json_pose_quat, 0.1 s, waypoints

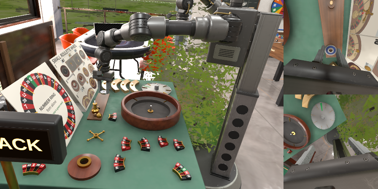R 311 59 322, 0 0 -100, 0 -100 0, 110. L 637 370 53, 0 0 -100, 100 8 0, 36. Base. Camera 89 1257 557, 30 -84 -45, -93 -37 6
{"right": {"position": [0.311, 0.059, 0.322], "rotation": [0.000, 1.000, 0.000, -0.001], "gripper": 0.110}, "left": {"position": [0.637, 0.370, 0.053], "rotation": [0.001, 0.679, 0.734, 0.002], "gripper": 0.036}, "base": [0.000, 0.000, 0.000]}

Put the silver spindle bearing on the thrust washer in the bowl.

{"right": {"position": [0.311, 0.060, 0.321]}, "left": {"position": [0.597, 0.375, 0.074], "rotation": [-0.002, 0.682, 0.731, 0.002], "gripper": 0.000}}
